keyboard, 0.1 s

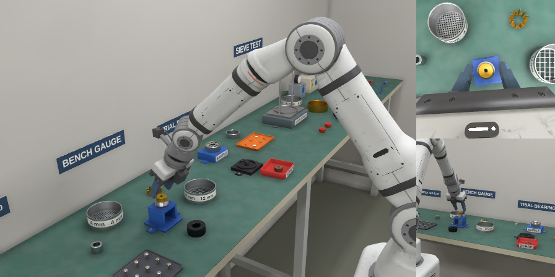R -150 567 1021, -40 86 32, 62 0 78, 48. Camera 675, -1 38 92, 100 3 0

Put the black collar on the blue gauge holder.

> d10 r8 s5 k2 l3 z16
